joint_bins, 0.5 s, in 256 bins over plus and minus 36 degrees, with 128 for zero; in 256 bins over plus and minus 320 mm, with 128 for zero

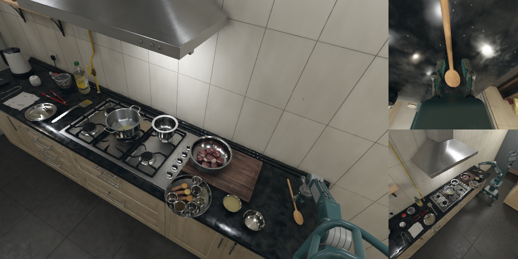R joints -9 43 74 0 63 -16, 626 94 924, 0 0 -100, 41 -91 0, 32. Base. Camera -262 401 2038, 66 30 -69, 49 -87 9

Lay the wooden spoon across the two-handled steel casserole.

126 135 119 128 130 128 118 128 128 128
